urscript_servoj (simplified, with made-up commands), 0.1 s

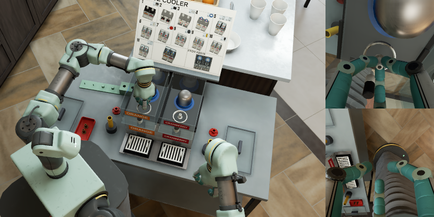R joints 113 61 -81 113 -127 146 -2, 393 -327 406, 0 0 -100, -100 0 0, 31, tips 0 -23 147, 20 12 147, -21 12 147. L joints 96 34 -92 98 -119 110 21, 505 153 248, -3 -1 -100, 99 -13 -2, 8, tips 0 11 146, 10 -6 146, -11 -6 146. Torso joints 383. Base. Camera -34 -498 1512, 39 38 -84, 74 -67 4
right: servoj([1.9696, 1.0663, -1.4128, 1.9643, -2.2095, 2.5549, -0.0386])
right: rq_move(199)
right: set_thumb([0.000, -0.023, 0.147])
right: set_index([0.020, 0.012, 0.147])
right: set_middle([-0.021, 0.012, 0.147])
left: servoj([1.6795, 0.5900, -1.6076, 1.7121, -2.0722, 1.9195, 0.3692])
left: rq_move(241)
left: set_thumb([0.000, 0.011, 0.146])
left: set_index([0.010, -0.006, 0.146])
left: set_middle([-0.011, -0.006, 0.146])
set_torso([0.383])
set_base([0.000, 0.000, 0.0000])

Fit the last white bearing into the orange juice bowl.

right: rq_move(200)
right: set_index([0.020, 0.011, 0.147])
right: set_middle([-0.020, 0.012, 0.147])
left: servoj([1.6563, 0.5896, -1.6123, 1.7132, -2.0836, 1.9008, 0.3795])
left: rq_move(255)
left: set_thumb([-0.001, 0.006, 0.144])
left: set_index([0.001, -0.003, 0.142])
left: set_middle([-0.001, -0.001, 0.141])
set_base([0.000, 0.000, 0.0002])
